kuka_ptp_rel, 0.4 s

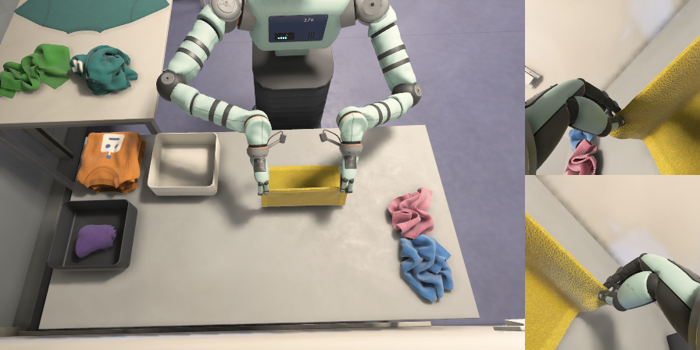R joints 80 52 -69 103 53 -82 103, 632 -123 875, 26 1 -97, 97 0 26, 0, tips 17 34 103, 18 48 106, 3 43 103. L joints 59 37 -38 103 46 -97 84, 630 122 874, 26 0 -97, -97 0 -26, 0, tips 14 -35 103, 18 -48 105, 3 -46 104. Torso joints 174. Base. Camera 1013 -107 1797, -42 -2 -91, 2 100 -3

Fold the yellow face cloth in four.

R: PTP_REL {A1 -5.39, A2 1.27, A3 -1.60, A4 8.83, A5 -12.22, A6 -4.48, A7 9.26}
L: PTP_REL {A1 -7.07, A2 1.35, A3 -2.51, A4 8.77, A5 -12.23, A6 2.26, A7 4.28}
